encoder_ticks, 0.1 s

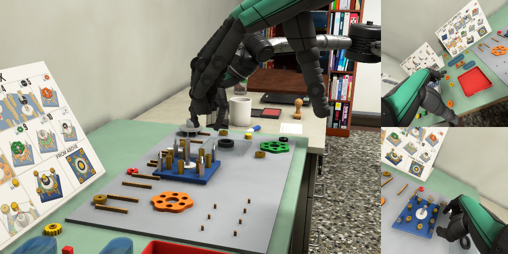R joints 124 72 -104 114 -113 64 -115, 582 -276 115, 4 14 -99, 97 -24 1, 22, tips 15 21 124, 16 73 125, 6 43 74, -10 40 66, -21 39 60. L joints 116 82 -53 126 93 -100 43, 423 292 307, 0 0 -100, -100 0 0, 96, tips 15 12 123, 21 -106 124, 4 -106 125, -13 -107 122, -28 -104 102. Torso joints 130. Base. Camera 401 732 408, 21 -94 -28, -98 -22 1
3459,2867,862,3350,764,2775,743,22,15,21,124,16,73,125,6,43,74,-10,40,66,-21,39,60,3372,2982,1440,3484,3106,910,2541,96,15,12,123,21,-106,124,4,-106,125,-13,-107,122,-28,-104,102,130,0,0,2048

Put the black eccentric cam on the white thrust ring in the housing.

3448,2985,862,3416,732,2778,746,22,15,21,124,15,73,125,6,44,73,-10,40,66,-21,39,59,3373,2982,1441,3484,3105,909,2540,96,15,12,123,21,-106,124,4,-106,125,-13,-107,122,-28,-104,102,130,0,0,2048
